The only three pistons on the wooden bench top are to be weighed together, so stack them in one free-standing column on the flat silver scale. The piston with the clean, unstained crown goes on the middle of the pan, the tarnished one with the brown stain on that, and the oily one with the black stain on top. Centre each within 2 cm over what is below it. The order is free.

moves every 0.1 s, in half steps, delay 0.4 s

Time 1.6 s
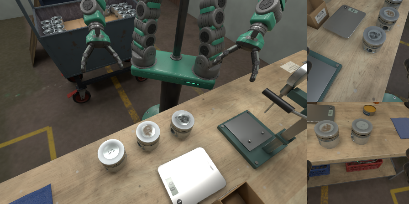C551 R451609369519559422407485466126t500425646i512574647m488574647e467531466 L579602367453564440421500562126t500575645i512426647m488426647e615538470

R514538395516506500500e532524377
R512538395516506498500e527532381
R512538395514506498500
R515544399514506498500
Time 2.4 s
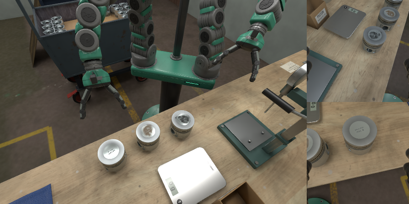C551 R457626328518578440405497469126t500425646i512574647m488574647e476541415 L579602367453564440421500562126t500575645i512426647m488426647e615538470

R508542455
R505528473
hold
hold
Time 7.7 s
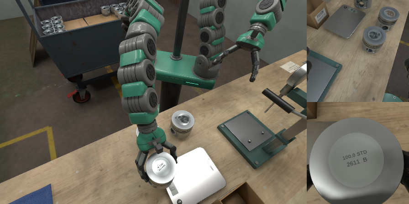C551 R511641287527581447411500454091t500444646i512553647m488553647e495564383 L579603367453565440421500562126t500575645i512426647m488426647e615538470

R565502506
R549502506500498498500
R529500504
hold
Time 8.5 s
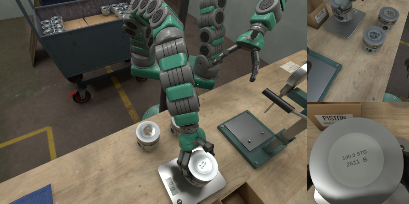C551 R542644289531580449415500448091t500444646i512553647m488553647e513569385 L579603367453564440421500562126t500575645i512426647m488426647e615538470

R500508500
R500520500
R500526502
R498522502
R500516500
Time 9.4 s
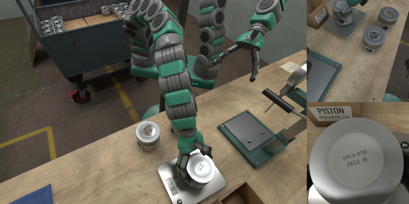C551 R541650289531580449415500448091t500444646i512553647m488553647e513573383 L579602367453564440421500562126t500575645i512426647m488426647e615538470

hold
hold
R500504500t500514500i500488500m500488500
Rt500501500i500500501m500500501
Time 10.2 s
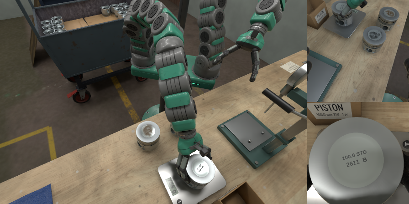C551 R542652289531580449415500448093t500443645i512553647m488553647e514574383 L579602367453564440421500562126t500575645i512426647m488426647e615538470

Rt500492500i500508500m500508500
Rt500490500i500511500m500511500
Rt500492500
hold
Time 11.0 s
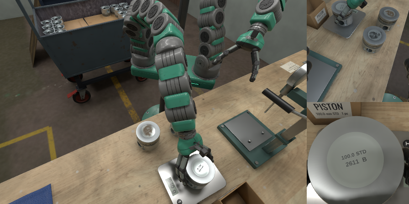C551 R542652289531580449415500448118t500431646i512566647m488566647e514574383 L579602367453564440421500562126t500575645i512426647m488426647e615538470

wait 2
R487492522t500494500i500506500m500506500
R474484544t500493500i500507500m500507500e518480544
R458476562i500506500m500506500
R447472570500498502500
R438472577502492502500
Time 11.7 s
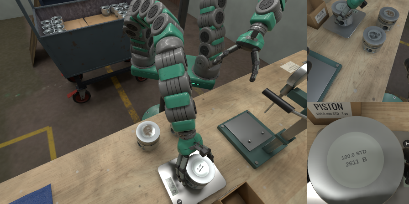C551 R541652289531580449415500448118t500432646i512567647m488567647e514573384 L579603367453564440421500562126t500575645i512426647m488426647e615538470

R433468575504488503500
R426468568504484503500
R422466563504482503500
R417468557504480501500e444466519
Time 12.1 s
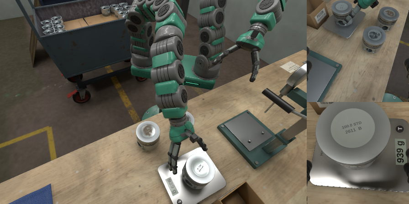C551 R532647302532579448415500447126t500425646i512574647m488574647e517565397 L579602367453564440421500562126t500575645i512426647m488426647e615538470

R414466552504480501500e441470514
R412468548504480501500e435470511
R412472548504480501500e432472507
R417480541504484501500
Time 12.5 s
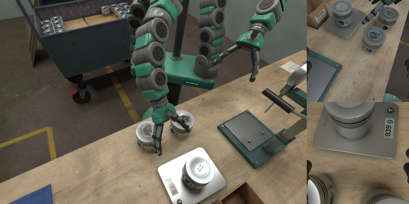C551 R517640316537580453422499438126t500425646i512574647m488574647e508556403 L580602367453564440421500562126t500575645i512426647m488426647e615538470

R432492533504488499500
R458512516502492500500
R488526502502494500500
R501522496
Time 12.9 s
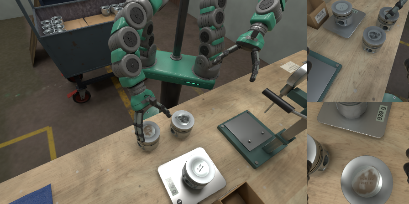C551 R502634324541581458429499429126t500425646i512574647m488574647e499552405 L579602367453564440421500562126t500575645i512426647m488426647e615538470

R502510498
hold
hold
R510526497t500503500i500497500m500497500
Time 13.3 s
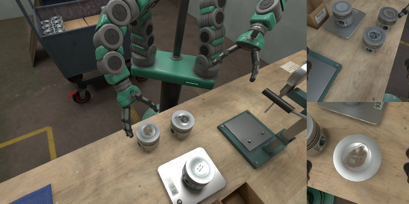C551 R493636328544581462434500425126t500425646i512574647m488574647e491551404 L579602367453564440421500562126t500575645i512426647m488426647e615538470

R517554492t500508500i500492500m500492500
R519572491t500512500i500489500m500489500e513538476
R515570492t500511499i500489499m500489499e513540476
R511560494t500508499i500490499m500489499
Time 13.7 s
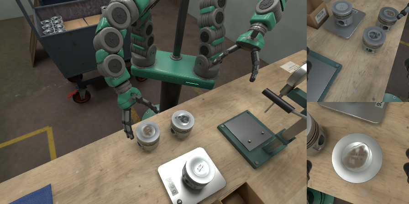C551 R493637328544582462434500424126t500425646i512574647m488574647e491552403 L579602367453564440421500562126t500575645i512426647m488426647e615538470

R505548495t500506500i500489500m500489500
R502530498t500505500i500488500m500488500
Rt500506500i500494500m500501500
Rt500507500i500501500
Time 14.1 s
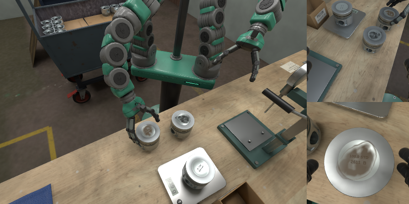C551 R496650326544581462434500424109t500436646i512563647m488563647e492558399 L579602367453564440421500562126t500575645i512426647m488426647e615538470

Rt500500501i500496501m500495501
Rt500509502i500486501m500485501
Rt500520501i500477500m500477500
Rt500525500i500476500m500477500
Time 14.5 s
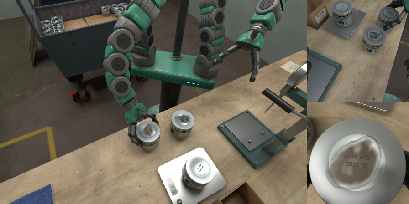C551 R497656326544581462434500425095t500443645i512554646m488556646e492562396 L579603367453564440421500562126t500575645i512426647m488426647e615538470

Rt500527498i500476498m500476499
hold
hold
Ri500476499
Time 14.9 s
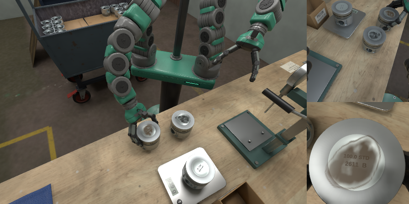C551 R497657326544582462434500425091t500445646i512552647m488554646e492562396 L579602367453564440421500562126t500575645i512426647m488426647e615538470

hold
R500494502
R502474500
R505448495
R516420486500502500500
R529400474
R545394462498504500500
R553402457498506498500
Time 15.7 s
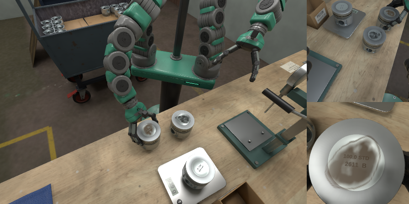C551 R498652325544582462434500424091t500444646i512552647m488554647e493560398 L579603367453564440421500562126t500575645i512426647m488426647e615538470

R562410449498508498500
R565418445500508498500
R575430440498508498500
R580444433498508498500
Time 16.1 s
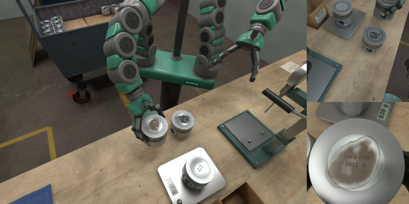C551 R506633318542582461432500426091t500444646i512552647m488554646e497552401 L579603367453565440421500562126t500575645i512426647m488426647e615538470

R580466431498508498500
R580486431498506498500e493540448
R574502438497506496500
R565512445
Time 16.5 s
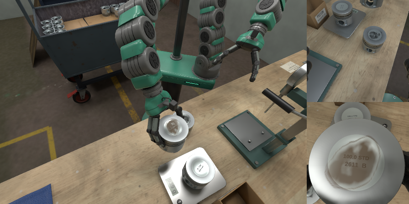C551 R519620308540582460429500430091t500444646i512552647m488554646e500550398 L579602367453565440421500562126t500575645i512426647m488426647e615538470

R555514454497502496500
R542512464
R525506478
hold
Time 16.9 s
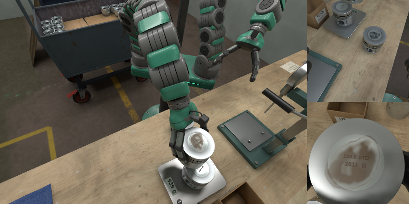C551 R536619293537583458425500433091t500444646i512552647m488553647e498560385 L580602367453564440421500562126t500575645i512426647m488426647e615538470

R498498498
hold
hold
hold
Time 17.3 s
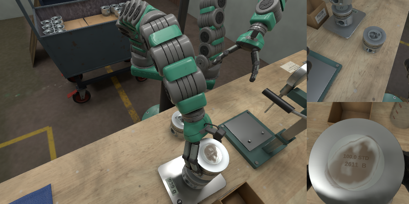C551 R542622288538582457425500434091t500444646i512552647m488553647e498564379 L579603367453564440421500562126t500575645i512426647m488426647e615538470

R500508500
R498522500
R498526500
R498522500
R502516502
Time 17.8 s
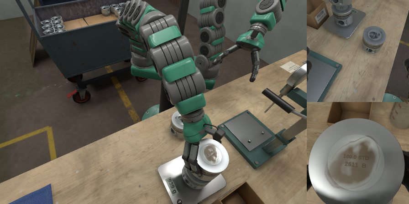C551 R542622288538582457425500434091t500444646i512552647m488553646e498565379 L579603367453564440421500562126t500575645i512426647m488426647e615538470

R500512502
R500508502
R500504500
R500500500
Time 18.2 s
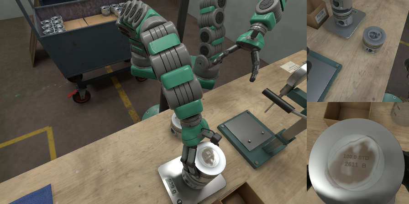C551 R542628288538582457425500434091t500444646i512552647m488553647e499567379 L579603367453564440421500562126t500575645i512426647m488426647e615538470

hold
hold
R500504500t500514500i500488500m500489500
Rt500499500i500500501m500500501
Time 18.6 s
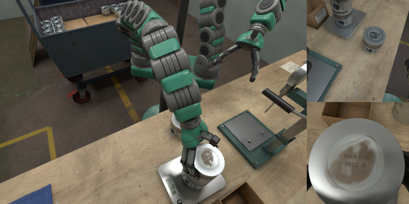C551 R542630288538582457425500434092t500444646i512552647m488553646e499568379 L579602367453564440421500562126t500575645i512426647m488426647e615538470

Ri500501500m500501500
Rt500499500i500502500m500502500
Rt500499500i500502500m500502500
Rt500498500i500502500m500503500
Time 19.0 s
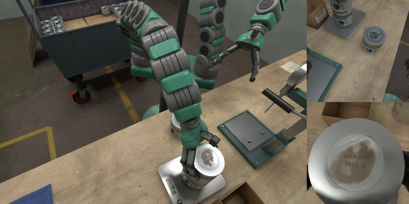C551 R542630288538582457425500434092t500443645i512552647m488553646e499568379 L579602367453564440421500562126t500575645i512426647m488426647e615538470

Rt500492500i500508500m500508500
Rt500491500i500512500m500511500
Rt500492500m500509500
hold
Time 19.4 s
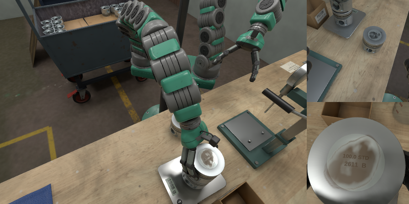C551 R542630288538582457425500434097t500441645i512555647m488556647e499568379 L579602367453564440421500562126t500575645i512426647m488426647e615538470

Rt500499500m500501500
hold
hold
hold
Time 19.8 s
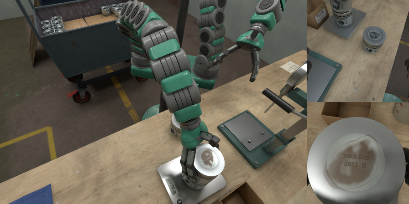C551 R542630288538582457425500434117t500432645i512566647m488567647e499568379 L579602367453564440421500562126t500575645i512426647m488426647e615538470

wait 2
R485492520t500495500i500506500m500505500
R467486539t500494501i500507500m500507500
R458484548t500494500e530458557
R461486554e535458554
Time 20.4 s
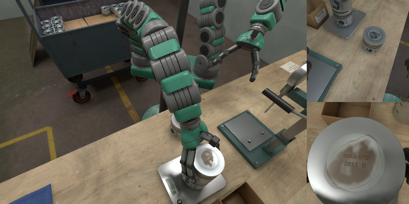C551 R542630288538582457425500434118t500432645i512567647m488567647e499568379 L579602367453564440421500562126t500575645i512426647m488426647e615538470

R465484557502498502500e531462552
R464488567502494502500 L500500500
R465492583502490502500
R467494599501488504500
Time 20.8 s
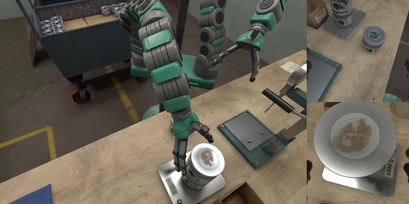C551 R535627297539581456425500434126t500425646i512574647m488574646e504561390 L579602367453565440421500562126t500575645i512426647m488426647e615538470

R476502608503486504500
R489512614504484503500
R497518613504484503500e535494566
R504526604504484503500e536504560
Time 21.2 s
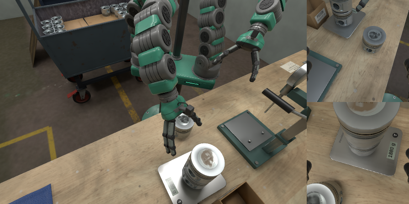C551 R528625310542580458428500430126t500425645i512574647m488574647e509556399 L579602367453564440421500562126t500575645i512426647m488426647e615538470

R510534591504486501500e535512550
R517540566504488501500
R521544534
R519538510
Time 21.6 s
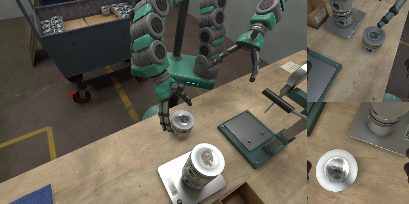C551 R526628336546581462437499423126t500425645i512574647m488574647e518552418 L580602367453565440421500562126t500575645i512426647m488426647e615538470

R510522501502498502500
hold
hold
R507526491t500503500i500498500m500497500
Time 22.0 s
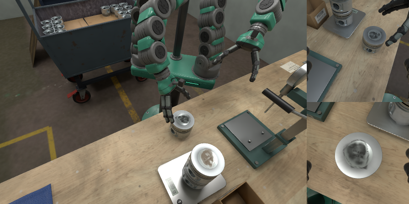C551 R530636344547581465441500419126t500425645i512574647m488574647e522555421 L579602367453564440421500562126t500575645i512426647m488426647e615538470

R516554484t500508500i500492500m500492500
R520572481t500512500i500489500m500488500e510538468
R519572487t500511500i500489500m500489500
R511564492t500509500i500490500m500489500
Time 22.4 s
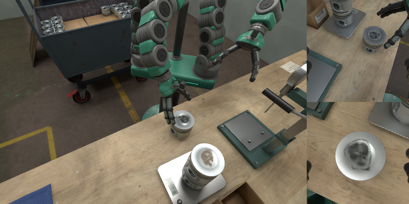C551 R531638344547581466441500419126t500425645i512573647m488574647e522556420 L579602367453564440421500562126t500575645i512426647m488426647e615538470

R506548497t500507500i500490500m500489500
R504526499t500506500i500490500m500489500
Rt500505500i500501500m500495500
Rt500506500i500503500m500501500
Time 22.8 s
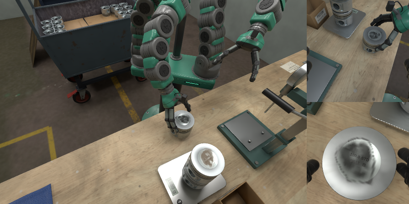C551 R534653341547581466441500419105t500438646i512560647m488560647e523563414 L579602367453564440421500562126t500575645i512426647m488426647e615538470

Rt500500501i500497500m500496500
Rt500509501i500487500m500487501
Rt500519501i500479500m500477500
Rt500524500i500479500m500476500
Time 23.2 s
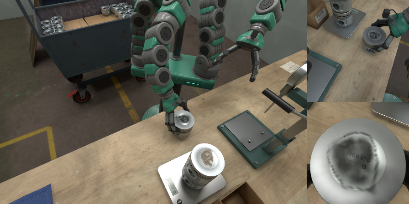C551 R534656341547581466441500419096t500444646i512558647m488556646e524565413 L579602367453564440421500562126t500575645i512426647m488426647e615538470

Rt500527498i500477499m500475499
Rm500475499
Rt500526498
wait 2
R498478500
R500454500
R501424494e499468524
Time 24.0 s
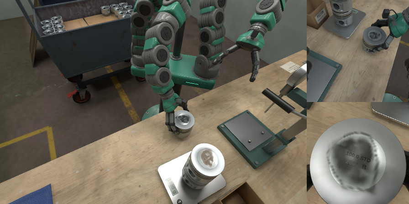C551 R534656341547581466441500419092t500445646i512554647m488554646e524565413 L579602367453564440421500562126t500575645i512426647m488426647e615538470

R501400490500502500500e499462524
R502390482500504500500
R503394473500506500500
R505392465500508498500
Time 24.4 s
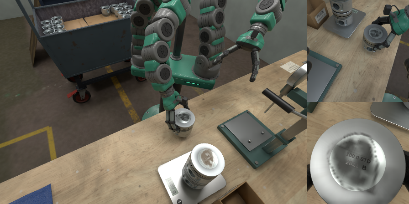C551 R534649340547582466441500419092t500445646i512554647m488554646e523561415 L579603367453564440421500562126t500575645i512426647m488426647e615538470

R505394459498510498500
R506398453498510498500
R507402449498510498500
R507406443498510498500
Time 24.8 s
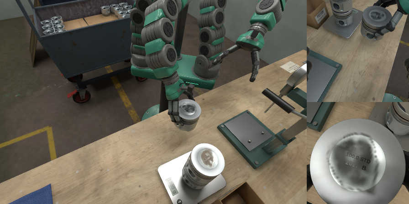C551 R535630336545582465439500421092t500445646i512554647m488554646e523555418 L579603367453565440421500562126t500575645i512426647m488426647e615538470

R508414438497510496500
R509430434497510496500
R509452434499508496500
R510464438500506498500
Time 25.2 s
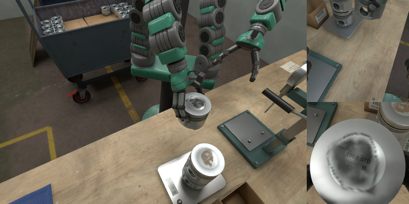C551 R537608325542582461432500426092t500445646i512554647m488554646e517545414 L579602367453565440421500562126t500575645i512426647m488426647e615538470

R507478443498504498500
R507488449497504496500e450528444
R510498450e454532442
R509498448499502496500e462528438
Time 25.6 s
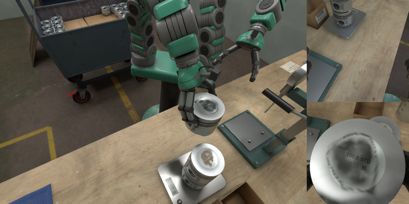C551 R539597311539583459428500431092t500445646i512554647m488554646e506544403 L579603367453564440421500562126t500575645i512426647m488426647e615538470

R511506442500504498500e477530434
R508510440498504498500e490532437
R509514446e497530446
R506510457e498530454
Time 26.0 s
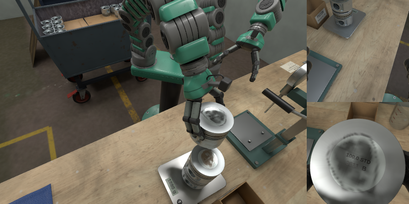C551 R540596301539582458426500432091t500445646i512554647m488553646e497549390 L580602367453564440421500562126t500575645i512426647m488426647e615538470

R505504475
hold
hold
hold
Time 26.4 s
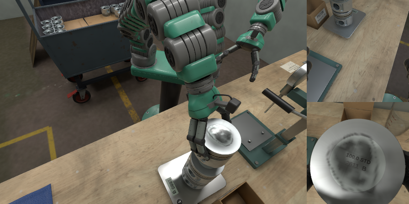C551 R542599290538582457425500433091t500445646i512554647m488553646e494555378 L579602367453564440421500562126t500575645i512426647m488426647e615538470

R498508502502500502500
R498520502503500504500
R500524502503500506500
R498520500503500506500
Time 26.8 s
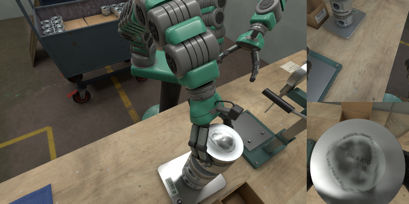C551 R542599288538582457425500434091t500445646i512554647m488553646e494557376 L580603367453564440421500562126t500575645i512426647m488426647e615538470

R498516500
R498512500
R500508502
R500506502
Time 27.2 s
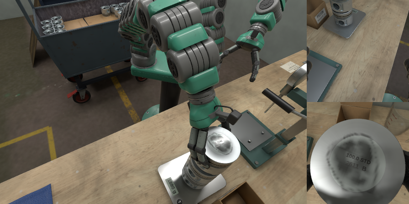C551 R542605288536584458425499433091t500445646i512554647m488553646e496558376 L579602367453564440421500562126t500575645i512426647m488426647e615538470

hold
hold
R500504500t500513500i500489500m500488500
Rt500499500i500499500m500500501
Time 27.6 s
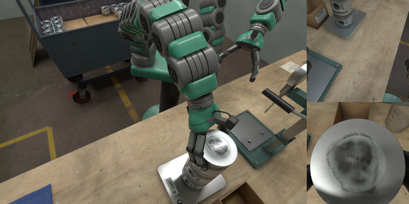C551 R542607288535584459425499434091t500445646i512554647m488553646e496559376 L579602367453564440421500562126t500575645i512426647m488426647e615538470

Ri500501500m500501500
R500502502t500499500i500502500m500502500
Rt500499500i500502500m500502500
Rt500498500i500502500m500502500
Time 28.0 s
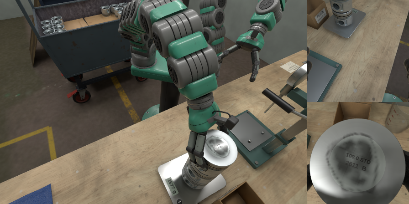C551 R542608288535584458425499434093t500444645i512554647m488554646e497559376 L579602367453564440421500562126t500575645i512426647m488426647e615538470

Rt500492500i500509500m500508500
Rt500491500i500511500m500511500
Rt500492500i500508500m500509500
hold
